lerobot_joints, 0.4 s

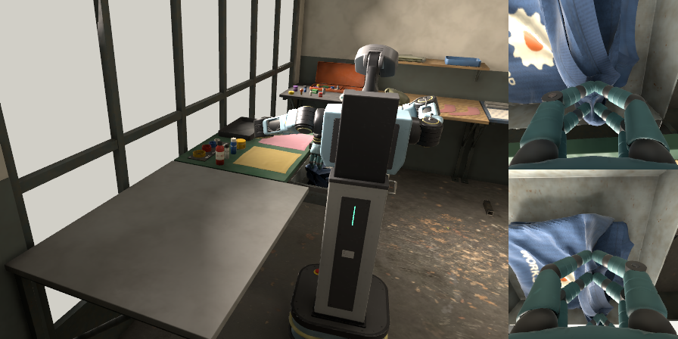R joints 99 11 -114 102 -86 67 96, 380 17 742, 0 0 -100, -99 12 0, 0, tips 19 -8 129, 19 6 128, -19 6 128, -19 -8 129. L joints 50 57 -68 120 66 -89 46, 391 204 715, 1 -1 -100, -97 22 -1, 0, tips 19 6 128, 19 -3 127, -19 -10 129, -19 8 129. Torso joints 564. Base. Camera -1498 42 1512, 88 23 -40, 27 -96 3
{"right_j1.pos": 98.8, "right_j2.pos": 10.9, "right_j3.pos": -113.9, "right_j4.pos": 102.4, "right_j5.pos": -86.2, "right_j6.pos": 66.7, "right_j7.pos": 95.9, "right_grip.pos": 0, "right_thumb_x.pos": 18.6, "right_thumb_y.pos": -8.4, "right_thumb_z.pos": 128.9, "right_index_x.pos": 18.6, "right_index_y.pos": 6.0, "right_index_z.pos": 128.0, "right_middle_x.pos": -18.6, "right_middle_y.pos": 6.4, "right_middle_z.pos": 128.3, "right_ring_x.pos": -18.6, "right_ring_y.pos": -7.7, "right_ring_z.pos": 128.6, "left_j1.pos": 50.0, "left_j2.pos": 57.0, "left_j3.pos": -67.9, "left_j4.pos": 120.1, "left_j5.pos": 65.6, "left_j6.pos": -89.1, "left_j7.pos": 46.2, "left_grip.pos": 0, "left_thumb_x.pos": 18.6, "left_thumb_y.pos": 6.1, "left_thumb_z.pos": 128.1, "left_index_x.pos": 18.6, "left_index_y.pos": -3.3, "left_index_z.pos": 127.3, "left_middle_x.pos": -18.6, "left_middle_y.pos": -10.0, "left_middle_z.pos": 129.0, "left_ring_x.pos": -18.6, "left_ring_y.pos": 7.5, "left_ring_z.pos": 129.0, "t1.pos": 563.6, "forward.pos": 0.0, "left.pos": 0.0, "turn_left.pos": 0.0}

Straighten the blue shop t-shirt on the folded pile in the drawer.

{"right_j1.pos": 97.3, "right_j2.pos": 9.2, "right_j3.pos": -115.5, "right_j4.pos": 105.1, "right_j5.pos": -89.3, "right_j6.pos": 64.8, "right_j7.pos": 101.1, "right_grip.pos": 0, "right_thumb_x.pos": 18.6, "right_thumb_y.pos": 15.2, "right_thumb_z.pos": 114.1, "right_index_x.pos": 18.6, "right_index_y.pos": -26.6, "right_index_z.pos": 103.1, "right_middle_x.pos": -18.6, "right_middle_y.pos": -27.0, "right_middle_z.pos": 102.4, "right_ring_x.pos": -18.6, "right_ring_y.pos": 25.9, "right_ring_z.pos": 102.7, "left_j1.pos": 46.4, "left_j2.pos": 60.9, "left_j3.pos": -70.0, "left_j4.pos": 124.9, "left_j5.pos": 62.2, "left_j6.pos": -84.9, "left_j7.pos": 42.7, "left_grip.pos": 0, "left_thumb_x.pos": 18.6, "left_thumb_y.pos": -15.6, "left_thumb_z.pos": 114.3, "left_index_x.pos": 18.6, "left_index_y.pos": 26.8, "left_index_z.pos": 103.3, "left_middle_x.pos": -18.6, "left_middle_y.pos": 26.5, "left_middle_z.pos": 102.1, "left_ring_x.pos": -18.6, "left_ring_y.pos": -27.6, "left_ring_z.pos": 101.9, "t1.pos": 563.6, "forward.pos": 0.0, "left.pos": -0.2, "turn_left.pos": 0.0}
